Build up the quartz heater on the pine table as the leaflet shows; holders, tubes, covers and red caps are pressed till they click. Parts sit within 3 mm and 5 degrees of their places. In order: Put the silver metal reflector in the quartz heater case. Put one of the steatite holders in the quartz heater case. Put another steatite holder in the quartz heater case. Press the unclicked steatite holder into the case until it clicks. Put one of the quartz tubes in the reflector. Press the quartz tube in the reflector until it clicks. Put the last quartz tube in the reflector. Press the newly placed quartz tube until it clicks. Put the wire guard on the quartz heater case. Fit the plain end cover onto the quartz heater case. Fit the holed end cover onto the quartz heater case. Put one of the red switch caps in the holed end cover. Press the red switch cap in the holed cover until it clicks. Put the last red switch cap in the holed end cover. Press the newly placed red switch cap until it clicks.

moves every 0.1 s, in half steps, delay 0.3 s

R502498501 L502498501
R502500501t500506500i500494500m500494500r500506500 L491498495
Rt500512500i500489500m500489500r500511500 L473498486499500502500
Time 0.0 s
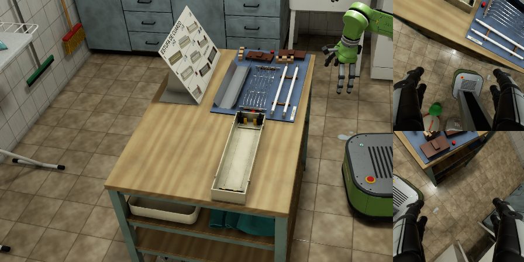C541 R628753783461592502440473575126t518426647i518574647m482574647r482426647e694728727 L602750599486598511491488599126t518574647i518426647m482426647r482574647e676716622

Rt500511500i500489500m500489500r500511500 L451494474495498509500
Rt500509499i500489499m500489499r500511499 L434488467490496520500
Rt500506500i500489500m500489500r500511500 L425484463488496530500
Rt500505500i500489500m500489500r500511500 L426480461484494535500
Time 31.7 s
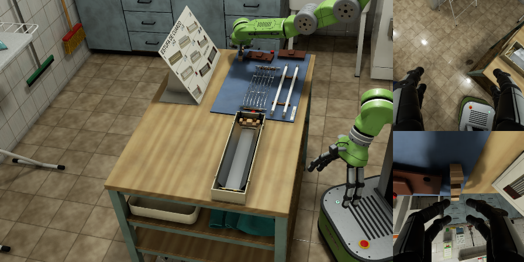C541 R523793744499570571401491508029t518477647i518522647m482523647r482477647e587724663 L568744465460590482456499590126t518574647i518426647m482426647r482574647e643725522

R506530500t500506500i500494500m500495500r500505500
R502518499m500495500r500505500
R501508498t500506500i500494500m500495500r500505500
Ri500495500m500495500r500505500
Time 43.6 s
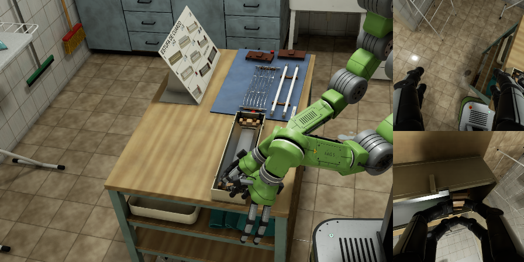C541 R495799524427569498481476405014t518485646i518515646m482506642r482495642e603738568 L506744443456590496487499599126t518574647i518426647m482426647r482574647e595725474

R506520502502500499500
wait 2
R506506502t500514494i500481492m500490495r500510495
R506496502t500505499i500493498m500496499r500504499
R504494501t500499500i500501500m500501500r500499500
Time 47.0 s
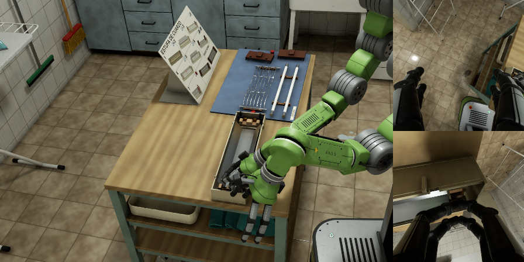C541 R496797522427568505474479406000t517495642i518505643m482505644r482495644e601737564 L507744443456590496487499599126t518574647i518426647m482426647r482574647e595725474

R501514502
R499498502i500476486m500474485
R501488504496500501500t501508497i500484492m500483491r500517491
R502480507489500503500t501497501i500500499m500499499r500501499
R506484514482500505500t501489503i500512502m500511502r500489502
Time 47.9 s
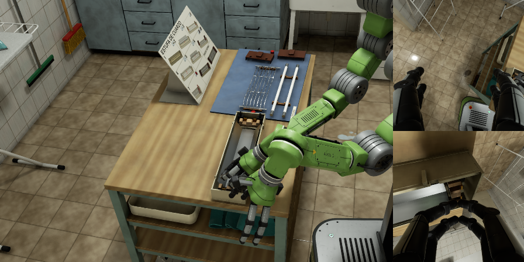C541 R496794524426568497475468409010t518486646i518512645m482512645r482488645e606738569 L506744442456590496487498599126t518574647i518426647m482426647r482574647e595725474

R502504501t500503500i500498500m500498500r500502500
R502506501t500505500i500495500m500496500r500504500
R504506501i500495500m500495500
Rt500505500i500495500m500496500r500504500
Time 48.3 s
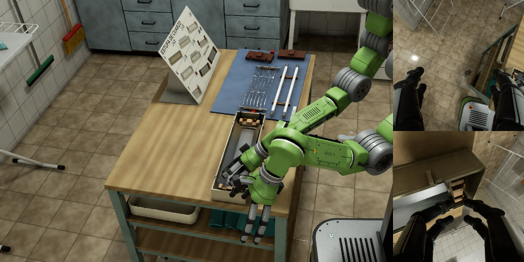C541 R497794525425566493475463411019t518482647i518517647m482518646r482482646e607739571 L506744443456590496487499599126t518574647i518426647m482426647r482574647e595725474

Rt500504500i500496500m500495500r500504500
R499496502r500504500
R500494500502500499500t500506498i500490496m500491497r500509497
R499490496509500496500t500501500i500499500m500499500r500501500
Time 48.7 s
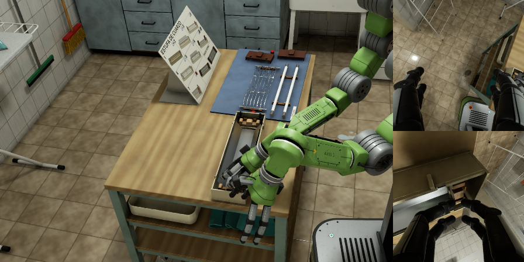C541 R497796525425566493475463410008t518488646i518512647m482513646r482487646e607739571 L506744443456590496487499599126t518574647i518426647m482426647r482574647e595725474

R498488491516500496500r500500501
R497490487520500495500t500498501
R499498487520500495500m500501501
R500506492514500496500
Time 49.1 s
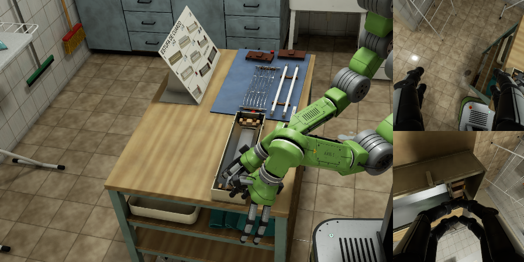C541 R496794524426567496475467409000t518492646i518507646m482508645r482492645e606739570 L506744443456590496487499599126t518574647i518426647m482426647r482574647e595725474

R503516497
R502520501
R501520502
R503528503
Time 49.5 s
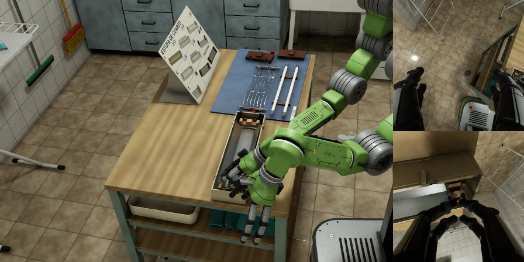C541 R496795522428569504474479406003t518491647i518509647m482510647r482490647e602737565 L506744442456590496487499599126t518574647i518426647m482426647r482574647e595725474

R503534503
R501534502t502497502
R501532502501500498500t502495503
Rt503494504
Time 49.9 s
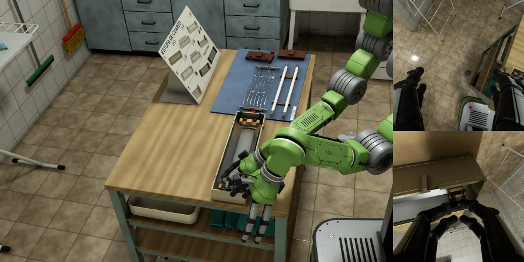C541 R496797522428569504474479406000t516494645i518509647m482510647r482490647e601737564 L507744443456590496487499599126t518574647i518426647m482426647r482574647e595724474

Rt504493505
R500526500t505492505i500499499
R498514499t505491505
R498498499t506491505
R498478501t506491504
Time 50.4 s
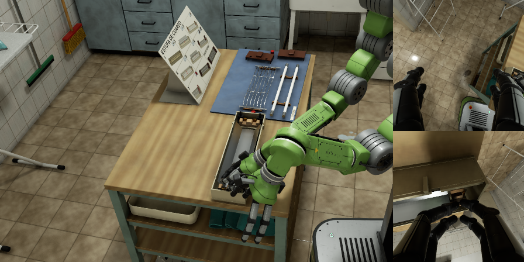C541 R496797522427569505474479406000t515495644i518510647m482510647r482490647e601737564 L507744443456590496487499599126t518574647i518426647m482426647r482574647e595725474

R499458510498502499500t505490503i500502501m500502500r500498500
R505446541492508498500t502489500i500508501m500507500r500493500
R513448572487514494500t498497498
R516470598484520491500t497501497i500506500
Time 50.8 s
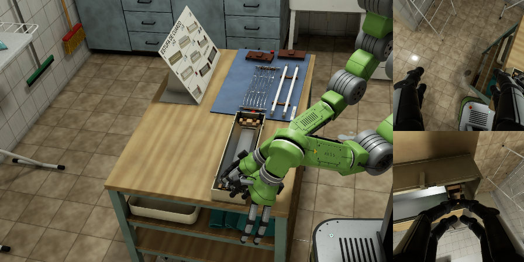C541 R496795522428570505474480406005t520488649i518509646m482510647r482490647e601737564 L506744442456590496487498599126t518574647i518426647m482426647r482574647e595725474

R513488610480522490500
R510500613480524490500
R511502611482524491500
R511502611482524491500t499500500
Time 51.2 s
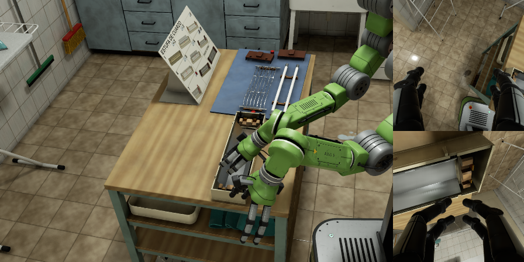C541 R497786535432573505465473410019t520481648i518516647m482516647r482484647e607736571 L506744443456590496487498599126t518574647i518426647m482426647r482574647e595725474

R512500613484524491500
R512500613484524491500
R512500613484524489500
R513500611484526489500
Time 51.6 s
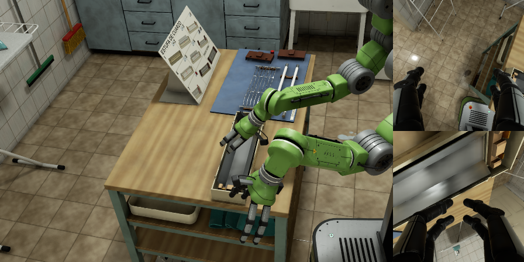C541 R500786562439579505446463424018t519483647i518517647m482516647r482483647e613736579 L506744443456590496487498599126t518574647i518426647m482426647r482574647e595725474

R517500611484526489500
R523502610486526490500
R530502608486528490500
R539500604486528490500
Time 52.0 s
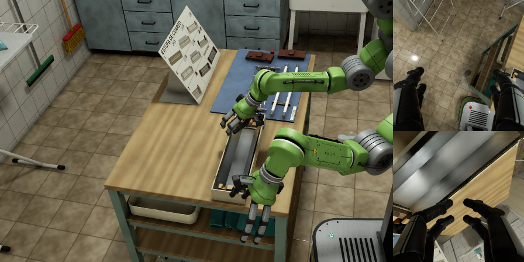C541 R502786583445583505433459438018t518483647i518517647m482517647r482483647e614735582 L506744443456590496487498599126t518574647i518426647m482426647r482574647e595725474

R546500602487528488500
R554500598489528489500
R561500596489530489500
R566502591488530490500e505498512
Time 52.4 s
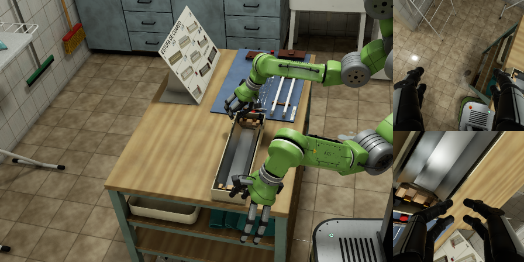C541 R508787606452588505419459457018t518483647i518517647m482517647r482483647e613734585 L506744443456590496487498599126t518574647i518426647m482426647r482574647e595725474

R570502586490528491500e505500512
R574500583491528489500e505498512
R577500582491528489500
R579500580493528490500
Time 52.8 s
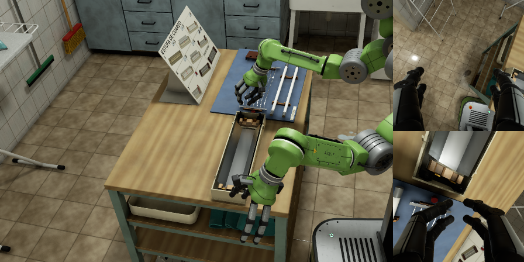C541 R523787629461592506409463482018t518483647i518517647m482517647r482483647e614732588 L506744443456590496487499599126t518574647i518426647m482426647r482574647e595725474

R580500578493528488500
R580500576493528488500
R580502576493528490500
R581506574494528490500
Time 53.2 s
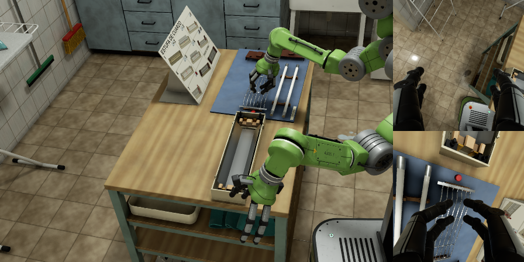C541 R537788644468595506405468501018t518483647i518517647m482517647r482483647e615731590 L506744443456590496487499599126t518574647i518426647m482426647r482574647e595725474

R576512569496526491500
R550530543498518493500
R520544518499508496500
R503532503
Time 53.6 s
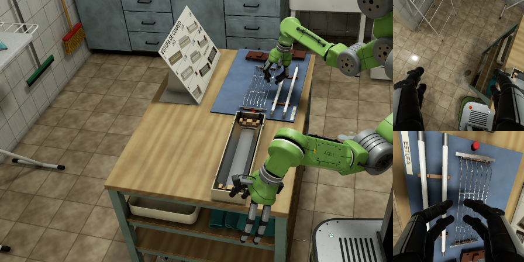C541 R554788661476597506406476522018t518483647i518517647m482517647r482483647e615730595 L506744443456590496487499599126t518574647i518426647m482426647r482574647e595725474

R500510500
hold
hold
hold
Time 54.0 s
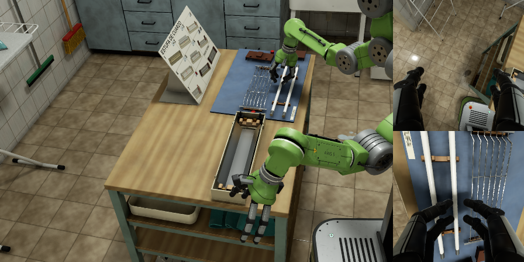C541 R561795667480598506407479530018t518483647i518517647m482517647r482483647e615731598 L506744443456590496487499599126t518574647i518426647m482426647r482574647e595725474

hold
R501498498
hold
R501500498
hold
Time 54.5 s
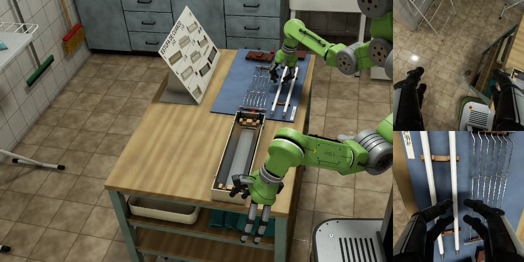C541 R561795667480598506407479530018t518483647i518517647m482517647r482483647e615731598 L506744443456590496487499599126t518574647i518426647m482426647r482574647e595725474

hold
hold
R502516499
R503532497
R503538497
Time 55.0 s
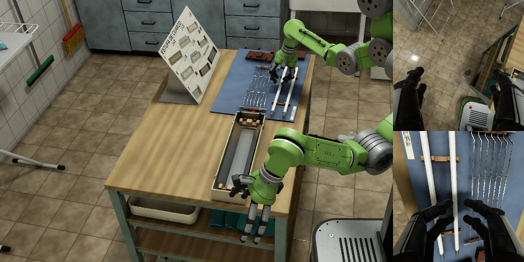C541 R560796666480598506407479530018t518483647i518517647m482517647r482483647e615731598 L506744443456590496487499599126t518574647i518426647m482426647r482574647e595725474

R501534498t500503500i500497500m500497500r500504500
R501526498t500505500i500494500m500494500r500506500
R502514501
Rt500501500i500498499m500498499r500503499
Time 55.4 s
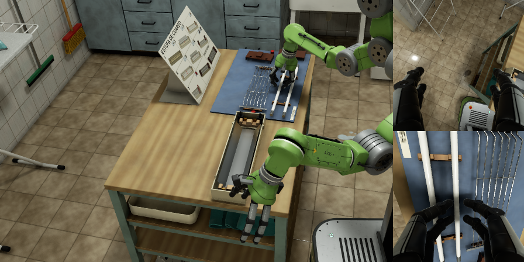C541 R561802666480598506407479530018t518483647i518517647m482517647r482483647e615733598 L506744443456590496487499599126t518574647i518426647m482426647r482574647e595725474

R502500499t500504498i500494497m500493497r500507497
Rt500507497i500489495m500488495r500512495
Rt500509496i500487495m500486494r500514494
R502500501
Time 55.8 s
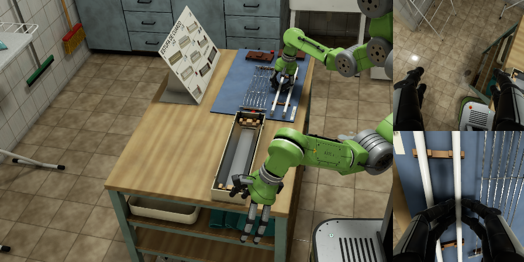C541 R561805666480598506407479530010t518487647i518513647m482512647r482488647e614734598 L506744443456590496487499599126t518574647i518426647m482426647r482574647e595725474

Rm500488495
Rt500507497
hold
hold
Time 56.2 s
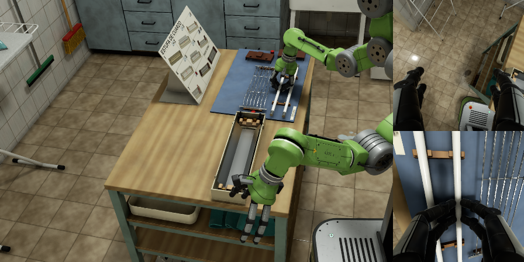C541 R561805666480598506407479530006t518489646i518511646m482511646r482489646e615734598 L506744443456590496487499599126t518574647i518426647m482426647r482574647e595725474

hold
R502476501
R501450498
R495420495
R487406486
R464418465
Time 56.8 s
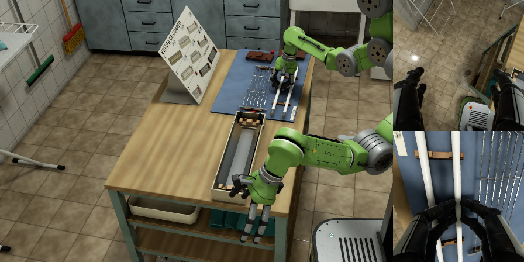C541 R561802666480598506407479530006t518489646i518511646m482511646r482489646e615733598 L506744443456590496487499599126t518574647i518426647m482426647r482574647e595725474

R441446444
R426472430500498500500
R422490422
R424498416498498499500
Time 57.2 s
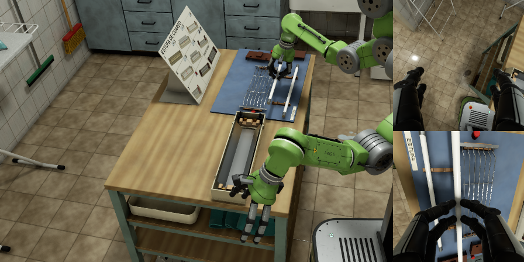C541 R555785661480598507407479530006t518489646i518511646m482511646r482489646e615729596 L506744443456590496487499599126t518574647i518426647m482426647r482574647e595725474

R429500414
R433498411498498501500
R441498407
R446498404
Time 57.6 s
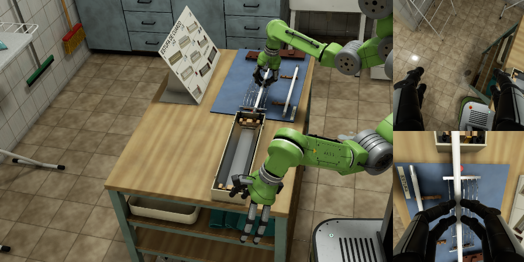C541 R537783642481598507406480529006t518489646i518511646m482511646r482489646e611727592 L506744443456590496487499599126t518574647i518426647m482426647r482574647e595725474

R451498399499498502500
R456498398e488502482
R461500396e486502484
R463500394498498501500e482500483
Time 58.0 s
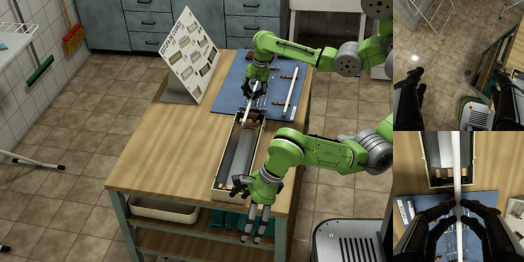C541 R526783624481598507406480529006t518489646i518511646m482511646r482489646e609726590 L506744443456590496487499599126t518574647i518426647m482426647r482574647e595725474

R464498397e478496483
R465498395e474494482
R465498395e469492479
R465498395498498501500e465492476
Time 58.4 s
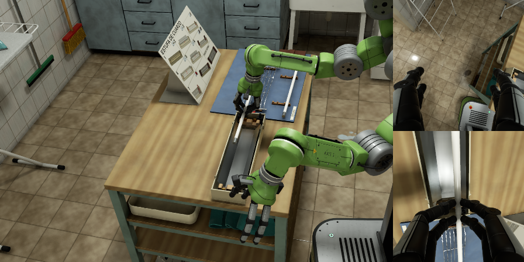C541 R516783599480598506406479527006t518489646i518511646m482511646r482489646e605726585 L506744443456590496487499599126t518574647i518426647m482426647r482574647e595725474

R468502398e461494475
R473520411498498499500e463500475 Le498500499
R478540431
R488552461
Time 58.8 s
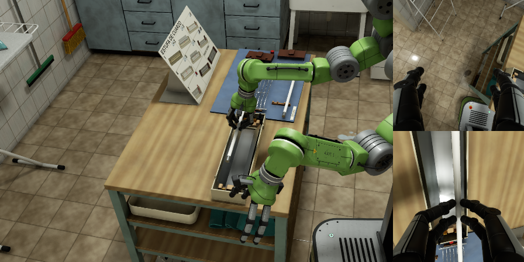C541 R509784576480598506406479527006t518489646i518511646m482511646r482489646e598724580 L506744443456590496487499599126t518574647i518426647m482426647r482574647e595725474

R499552489
R503534503
hold
hold
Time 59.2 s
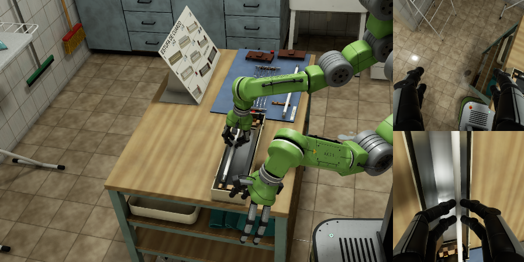C541 R505794566481598506406480526006t518489646i518511646m482511646r482489646e593726576 L506744442456590496487499599126t518574647i518426647m482426647r482574647e595725474

hold
hold
hold
R502510501e498490499 Le504490501
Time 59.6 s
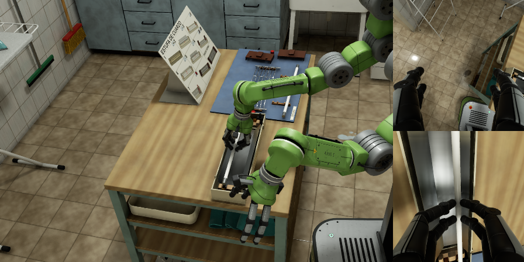C541 R505795567480598505406480526006t518489646i518511646m482511646r482489646e594727577 L506744443456590496487499599126t518574647i518426647m482426647r482574647e595725474

R502520501e498494499
R504522501
R504522499
R502516501499500502500
R502516501
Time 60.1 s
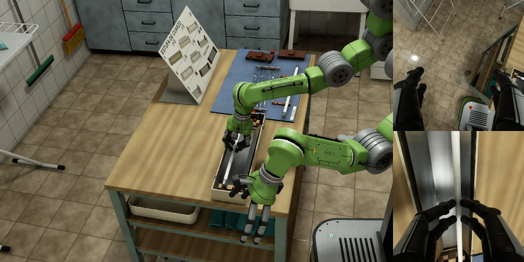C541 R505798567480598505406480526006t518489646i518511646m482511646r482489646e593726577 L506744443456590496487499599126t518574647i518426647m482426647r482574647e596724474

hold
R502500501t500506498m500487494
hold
hold
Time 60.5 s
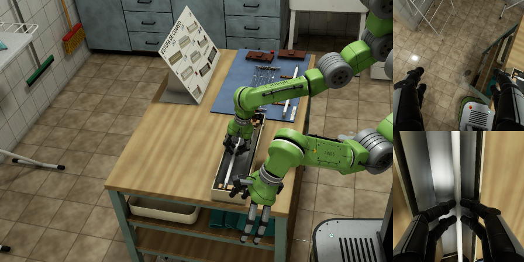C541 R506802566480598505406479526006t518489646i518511646m482511646r482489646e593727576 L506744443456590496487499599126t518574647i518426647m482426647r482574647e595724474

Rt500505498i500492497m500491496r500510496
Rt500502499i500497499m500497499r500504499
Rt500499500i500501500m500501500r500499500
Rt500499500i500501500m500501500r500499500
